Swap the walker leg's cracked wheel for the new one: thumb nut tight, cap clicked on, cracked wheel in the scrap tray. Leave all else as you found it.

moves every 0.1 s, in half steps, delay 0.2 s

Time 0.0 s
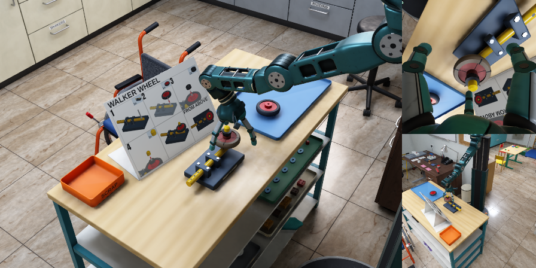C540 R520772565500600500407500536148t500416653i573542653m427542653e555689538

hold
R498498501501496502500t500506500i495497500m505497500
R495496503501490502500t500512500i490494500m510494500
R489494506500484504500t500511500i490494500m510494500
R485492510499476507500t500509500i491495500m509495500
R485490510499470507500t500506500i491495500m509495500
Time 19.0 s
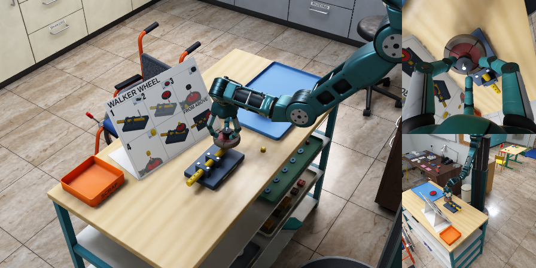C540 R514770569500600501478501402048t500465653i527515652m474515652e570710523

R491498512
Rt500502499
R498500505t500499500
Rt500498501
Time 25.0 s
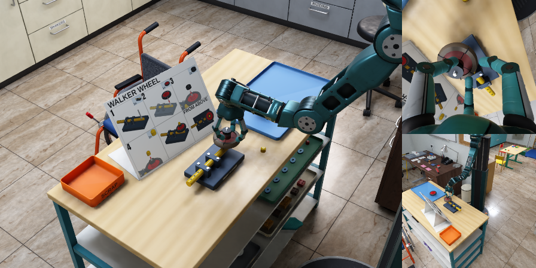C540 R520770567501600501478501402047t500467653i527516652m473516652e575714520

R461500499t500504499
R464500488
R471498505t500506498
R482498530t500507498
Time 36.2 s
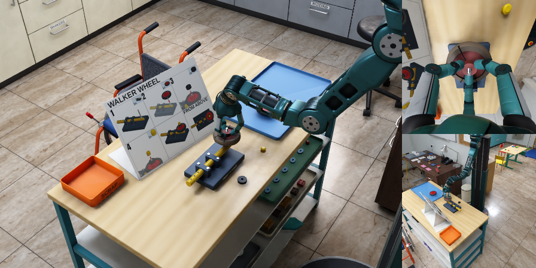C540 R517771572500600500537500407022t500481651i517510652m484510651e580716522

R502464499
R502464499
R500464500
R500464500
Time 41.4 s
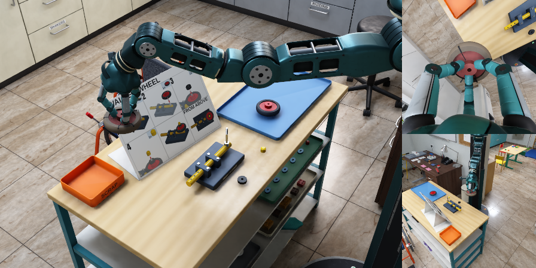C540 R444690488489599501599511487022t500481651i517510652m484510651e532652487

Ri470480476m529484480 B496500584
Rt501523487i470480476m529485480 B496500584
Rt501523487i470480476m529485480 B496500583
Rt501523487i470480476m529485480 B496500582
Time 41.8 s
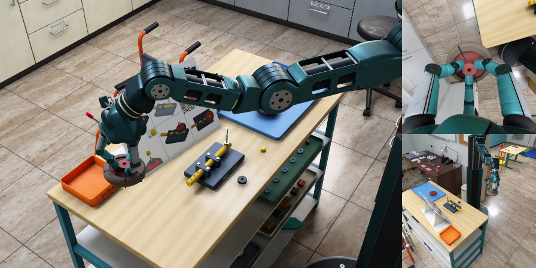C540 R453690440489599498599511513022t500481651i517510652m484510651e538652462

Rt501523487i470480476m529485480 B495500580
Rt501523487i470480476m529485480 B496500576
Rt501523487i470480476m529485480 B496500572
Rt501523487i470480476m529485480 B497500568
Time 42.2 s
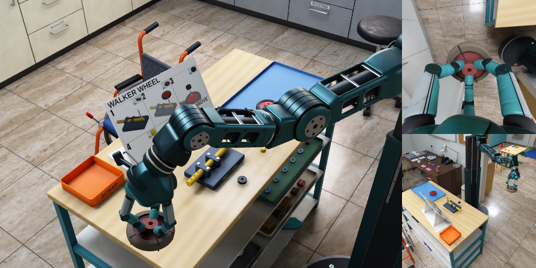C540 R474690397490599496592511537022t500481651i517510652m484510651e551652439

R499498503t501523487i470480476m529485480 B497500563
Rt501523487i470480476m529485480 B497500557
Rt501523487i470479476m529485481 B497500551
Rt501523487i470479476m529485481 B497500546
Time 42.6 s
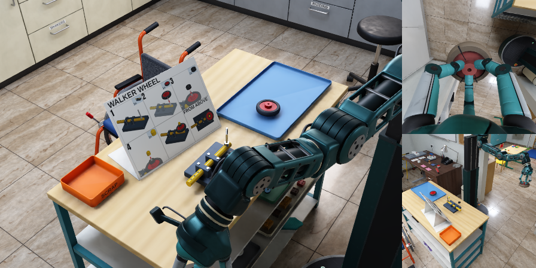C540 R496690369491599494584511553022t500481651i517510652m484510651e565652423

R499498503t501523487i470479476m529485481 B498500539
Rt501523487i470479476m529485481 B499500532
R496500502500502500500t501523487i470479476m529485481 B499500524
Rt501523487i470479476m529485481 B499500516
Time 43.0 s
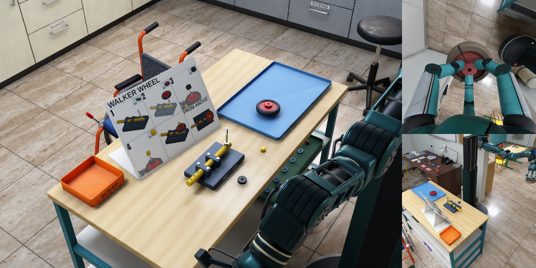C540 R519690348492599493574511566022t500481651i517510652m483510651e577652414

R496498502t501523487i470479476m529485481 B499500509
Rt501523487i470479476m529485481 B500500501
R499498503t501523487i470479476m529485481 B502500493
Rt501523487i470479476m529485481 B506500484
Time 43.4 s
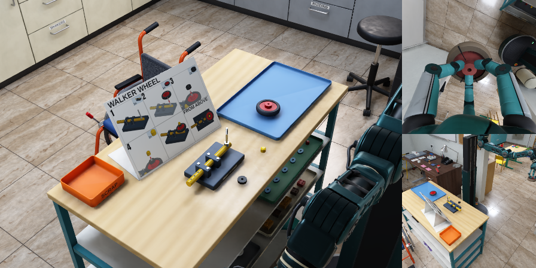C540 R527690342492599493571511570022t500481651i517510652m483510651e581652410

Rt501523487i470479476m529485481 B509500475
R495502498t501523487i470479476m529485481 B512500466
Rt501523487i470479476m529485481 B515500459
Rt501523487i470479476m529485481 B518499452
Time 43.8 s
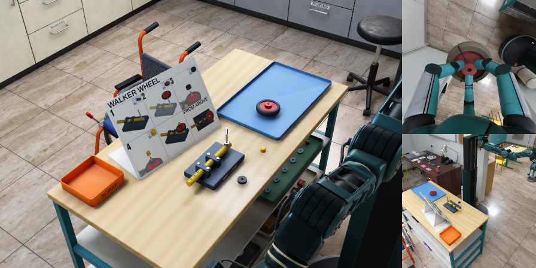C540 R522689345492599492573511568022t500481651i517510652m483510651e577652411

R499498503t501523487i470479476m529485481 B520499444
Rt501523487i470479476m529485481 B522499439
Rt501523487i470479476m528485481 B525499434
R498500501t501523487i470479476m528485481 B527498428
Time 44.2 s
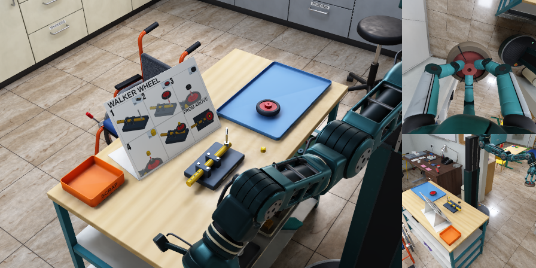C540 R495690358491599494582511556022t500481651i517510652m483510651e561652415

Rt501523487i470479475m528485481 B528498423
R496500502t501523487i470479475m528485481 B529498420
Rt501523487i470479475m528485481 B530498418
R500498504t501523487i470479476m528485481 B531497416
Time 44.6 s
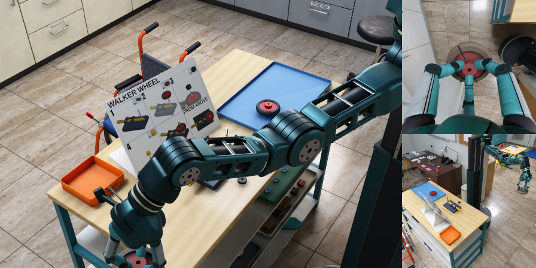C540 R467690379490599496591511540022t500481651i517510652m483510651e539652425

Rt501523487i470479476m528485481 B531497416
Rt501523487i470479476m528485481 B531497417
Rt501523487i470479475m528485481 B531497419
Rt501523487i470479475m528485481 B530497421
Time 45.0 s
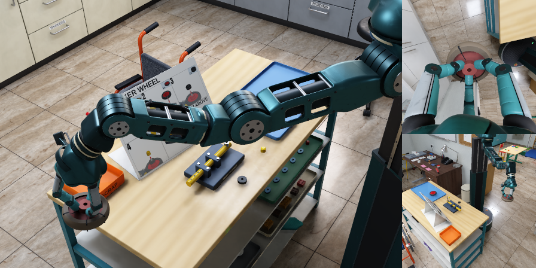C540 R432690421489599499598511513022t500481651i517510651m483510651e516652442

Rt501523487i470479475m528485481 B528497425
Rt501523487i470479475m528485481 B527498429
Rt501523487i470479475m528485481 B526498434
Rt501523487i470479475m528485481 B524498438
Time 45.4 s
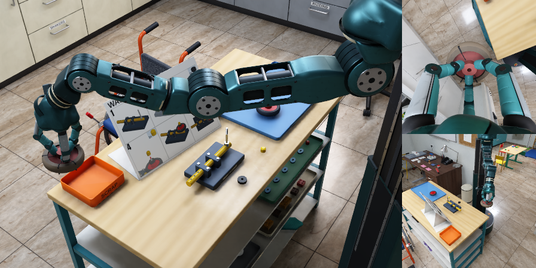C540 R411690464489599501599511489022t500481651i517510651m483510651e499652464

Rt501523487i470479475m528485481 B521498444
R501498497t501523487i470479475m528485481 B519498451
Rt501523487i470479475m528485481 B516499458
Rt501523487i470479475m528485481 B513499466
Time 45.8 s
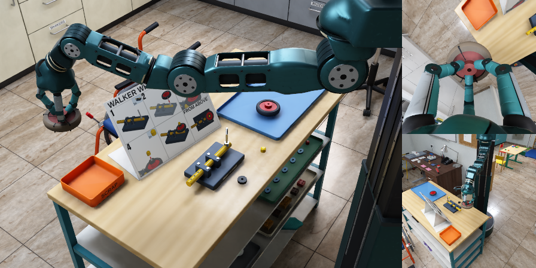C540 R403690500490599503595511470022t500481651i517510651m483510651e489652484

R503496496t501523487i470479475m528485481 B510499473
Rt501523487i470479475m528485481 B507499480
Rt501523487i470479475m528485481 B504499488
R502498495t501523487i470479475m528485481
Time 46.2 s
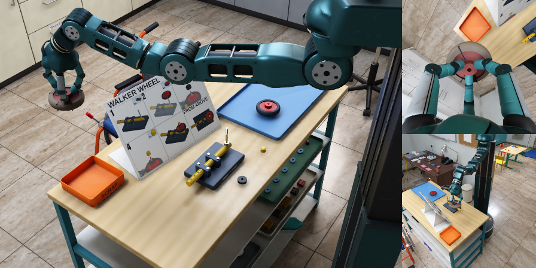C540 R401690521490599504591511460022t500481651i517510651m483510651e485652496

Rt501523487i470479475m528485481
Rt501523487i470479475m528485481
Rt501523487i470479475m528485481
Rt501523487i470479475m528485481
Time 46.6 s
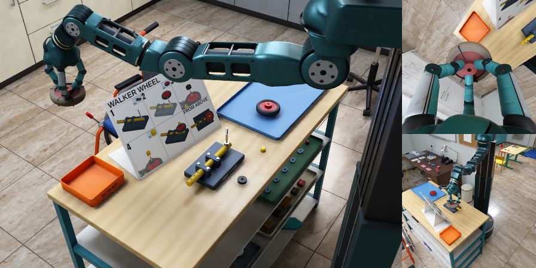C540 R401690524490599504590511459022t500481651i517510651m483510651e484652498

R499500503t501523487i470479475m528485481
Rt501523487i470479475m528485482
Rt501523487i470479475m528485482
Rt501523487i470479475m528485482
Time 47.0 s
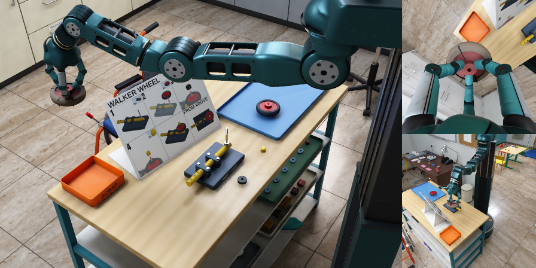C540 R401690525490599504590511458022t500481651i517510651m483510651e484652498

Rt501523487i470479475m528485481
R500500500t501523487i470479475m528485481 B500500500
R500504500t501523487i470479475m528485481
R500512500t501523487i470479475m528485482e500512500
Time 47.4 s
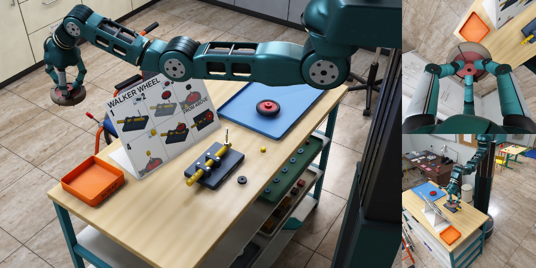C540 R401690525490599505590511458022t500481651i517510651m483510652e484652498

R500520500t501523487i470479475m528485482e500522500
R502526499t501523487i470479475m528485482e500530500
R500530500t501523487i470479475m528485482e500534500
R500540500t501523487i470479475m528485482e500540500
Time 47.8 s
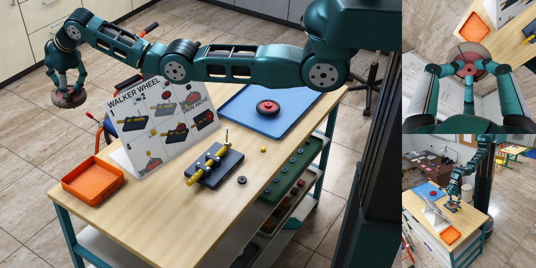C540 R401693525490599504590511458022t500481651i517510651m483510652e484655498

R502548499t501523487i470479475m528485482e500546500
R500546500t501523487i470479475m528485482e500544500
R500546500t501523487i470478475m528485482e500542500
R502540499t501523487i470478475m528485482e500540500
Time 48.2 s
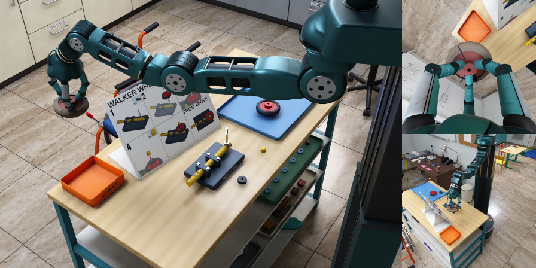C540 R401701525490599504590511458022t500481651i517510651m483510652e484663498

R500532500t501523487i470478475m528485482e500534500
R500536500t501523487i470478475m528485482e500538500
R502542499t501523487i470478475m528485482e498544501
R500542500t501523487i470478475m528485482e500544500
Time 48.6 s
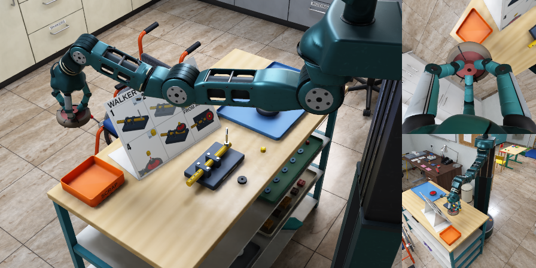C540 R401710525490599505590511458022t500481651i517510651m483510652e484672498

R500542500t501523487i470478475m528485482e500542500
R500538500t501523487i470478475m528485482e500540500
R502540499t501523487i470478475m528485482e500542500
R502536499t501523487i470478475m528485482e500538500
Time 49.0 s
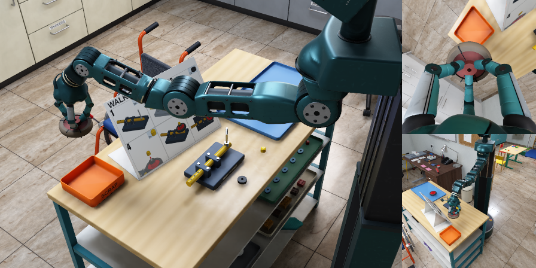C540 R401720525490599505590511458022t500481651i517510651m483510652e484681498

R500536500t501523487i470478475m528486482e500536500
R500540500t501523487i470478475m528486482e500538500
R500534500t501523487i470478475m528486482e500534500
R500534500t501523487i470478475m528486482e500536500
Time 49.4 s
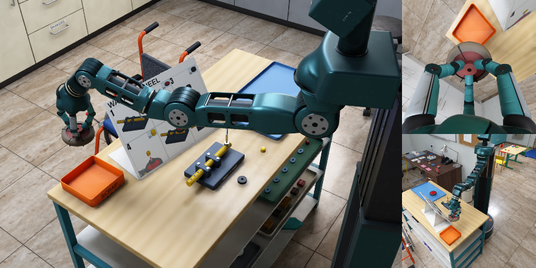C540 R401728525490599505590511458022t500481651i517510651m483510652e484690498

R502538499t501523487i470478475m528486482e500540500
R503536501t501523487i470478475m528486482e499538503
R500534500t501523487i470478475m528486482e500534500
R500532500t501523487i470478475m528486482e500532500
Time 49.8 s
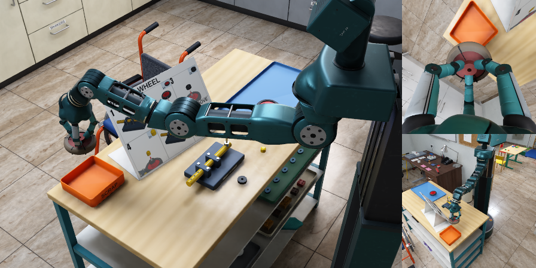C540 R401737525490599504590511458022t500481651i517510651m483510652e484698498

R500530500t501523487i470478475m528486482e500530500
R500528500t501523487i470478475m528486482e500530500
R500534500t501523487i470478475m528486482e500536500
R500540500t501523487i470478475m528486482e500540500
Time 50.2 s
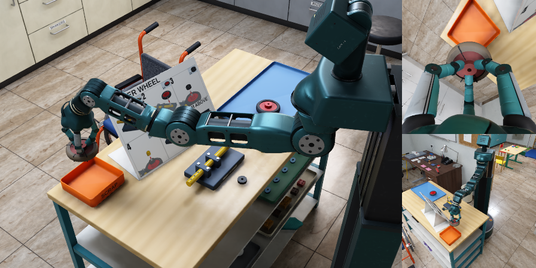C540 R401743525490599504590511458022t500481651i517510651m483510652e484706498

R500542500t501523487i470478475m527486482e500542500
R500538500t501523487i470478475m527486482e500542500
R502540499t501523487i470478475m527486482e500544500
R502538499t501523487i470478475m527486482e500540500
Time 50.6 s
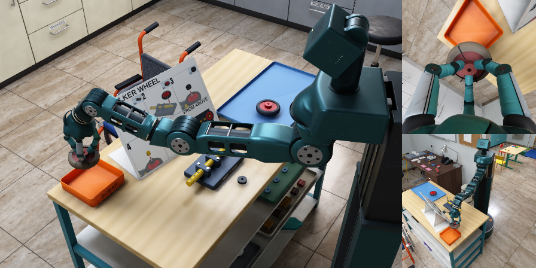C540 R401753525490599504590511458022t500481651i517510651m483510652e484714498

R500534500t501523487i470478475m527486482e500534500
R500538500t501523487i470478474m527486482e500538500
R500540500t501523487i470478474m527486482e500540500
R500540500t501523487i470478474m527486482e500542500
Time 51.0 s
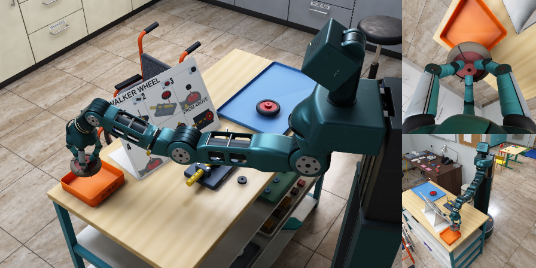C540 R401761525490599505590511458022t500481651i517510651m483510652e484723498

R500538500t501523487i470478475m527486482e500542500
R502534499t501523487i470478475m527486482e498540501
R500528500t501523487i470478475m527486482e500532500
R500520500t501523487i470478475m527486482e500522500
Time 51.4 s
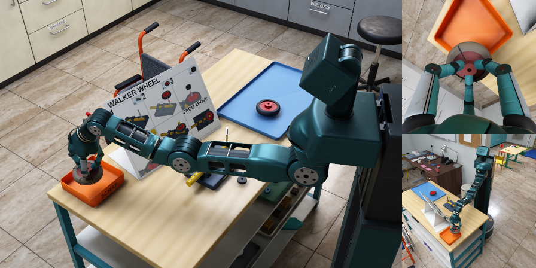C540 R401770525490599505590511458022t500481651i517510651m483510652e484732498

R500512500t501523487i470478475m527486482e501512502
Rt501523487i470478475m527486482
R502502499t501523487i470478475m527486482
Rt501523487i470478475m527486482
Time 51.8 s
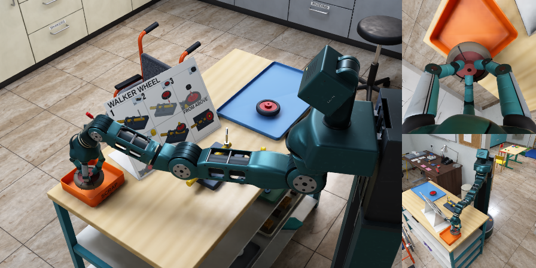C540 R401775525490599505590511458022t500481651i517510651m483510652e484737498

Rt501523487i470478475m527486482
Rt501523488i470478475m527486483
R501500502t501523488i470478475m527486483
R502502512501502502500t501523487i470478475m527486482
R504504528502504504500t501523487i470478475m527486482
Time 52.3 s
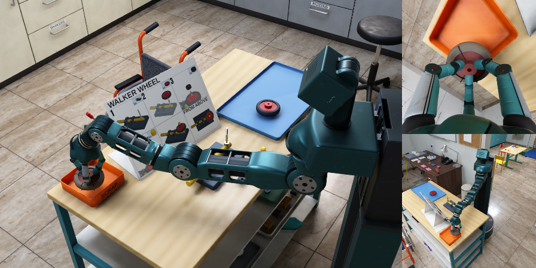C540 R401775525490599505590511458022t500481651i517510651m483510652e484737498

R505506538503506505500t501523487i470478475m527486482
R507508542503508505500t501523487i470478475m527486482
R505518529502506504500t501523488i470478475m527486483
R501528515t501523488i470478475m527486483
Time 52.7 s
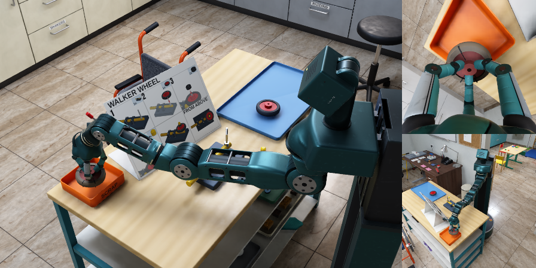C540 R402776530488599506589513456022t500481651i517510651m483510652e485739500

R500540504t501523487i470478475m527486482
R501546502t501523487i470478475m527486482
R500540500501500502500t501524487i470478475m527486482
R502530499t501520490i473482480m524488486
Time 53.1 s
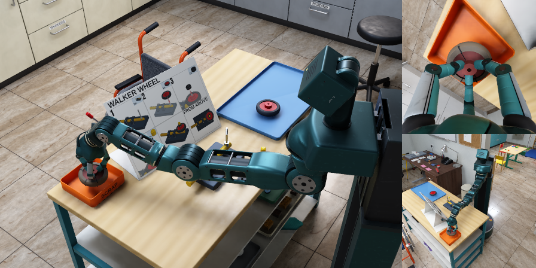C540 R402781534487599507587515454022t500481651i517510651m483510652e486743502

R500518500t500509496i488491493m510495495
R500508500t500499500i500500501m500500501
R500502500500502500500t500499500i501500500m499500500
Rt500499500i501501500m499501500
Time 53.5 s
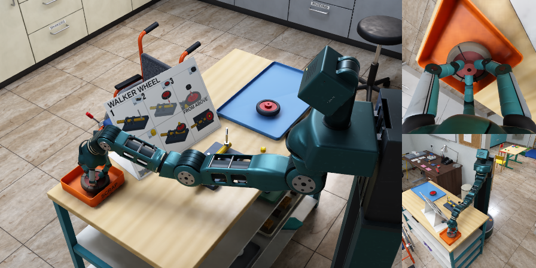C540 R402789534486599507587516454022t500481652i517510651m483510652e487748502

R499498498500502500500t500498500i501501499m499501499
Rt500496499i503502499m496502499
Rt500493500i506503500m494503500
hold
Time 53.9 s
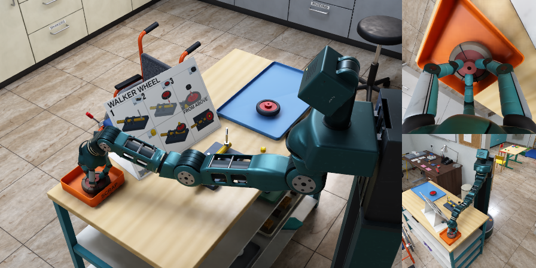C540 R402789534486599508587516453027t500479652i520511652m481511652e487747501

Rt500496501
R502496499
R502482499m499501500e500484500
R500468500e500464500
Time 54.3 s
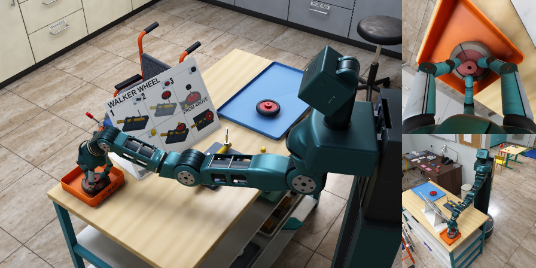C540 R402789534486599508587516453040t500472652i525514652m476514652e487747501

R500454500e500454500
R503448501e498452501
R500446500e498450501
R500450500e498452501
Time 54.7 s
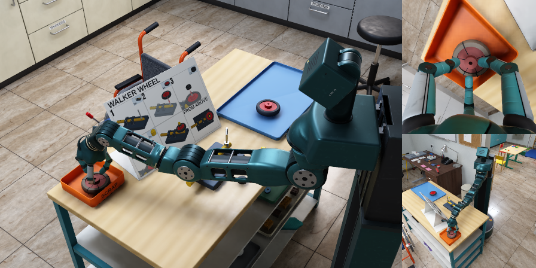C540 R402783534486599508587516453041t500471652i525515652m475515652e487741501

R500458500e500456500
R500460500e500458500
R500458500e500458500
R500458500e500458500
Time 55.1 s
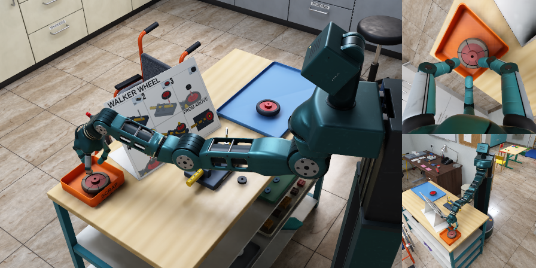C540 R402772534486599508587516453041t500471652i525515652m475515652e487730501

R500458500e500458500
R500466500e500462500
R500478500e502470499
hold
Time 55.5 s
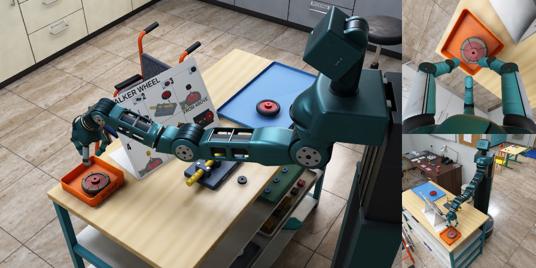C540 R402762534486599508587516453041t500471652i525515652m475515652e487721501

R500498500
hold
hold
hold
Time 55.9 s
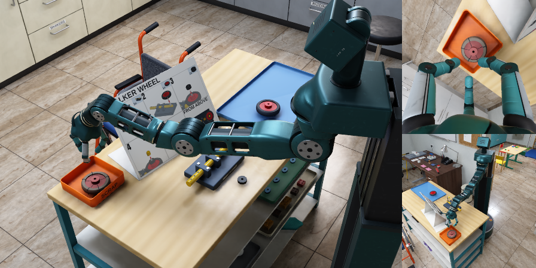C540 R402760534486599508587516453041t500471652i525515652m475515652e487718501

R502480499t500501500i498499500m502499500
R503460501t500505498i494497498m506497498
R512436505500502500500t500501500i499499500m501499500
R524422510499506498500t500505498i494497498m506497498
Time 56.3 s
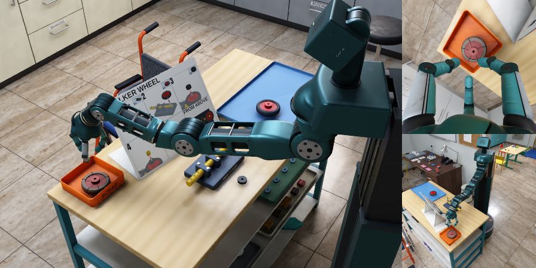C540 R402758534486599508587516453041t500471652i525514652m475514652e487717501

R539428518499512498500t500498501i502501501m498501501
R555446527499516498500
R575474534499520498500
R588494541499522498500
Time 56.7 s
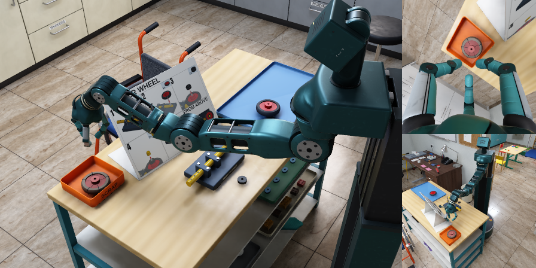C540 R407743536487599508584516449032t500475651i521512651m479512651e487715503

R594514543498524496500
R595522544498526496500
R592526544498524496500
R592528544497524495500
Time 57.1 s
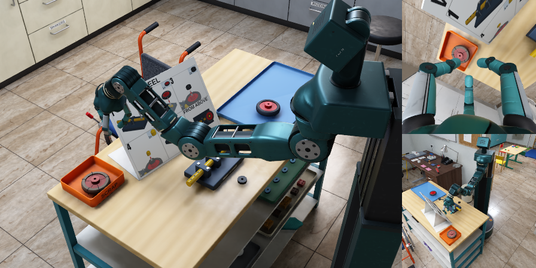C540 R425741544488599510575515436038t500472652i523514652m477514652e493727507

R591528546497524495500
R592528548498524496500
R591528551499522498500
R588528550498522496500
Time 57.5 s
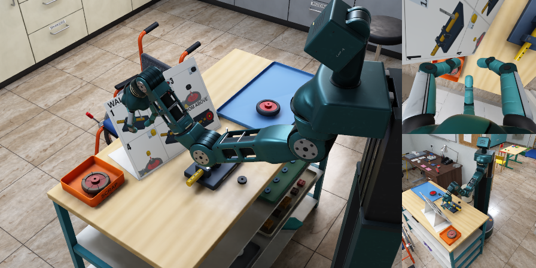C540 R445746554492599510563513423038t500472652i524514652m476514652e501738512

R588526550498522496500
R587526551499520498500
R587526551497520499500
R588526553496520497500
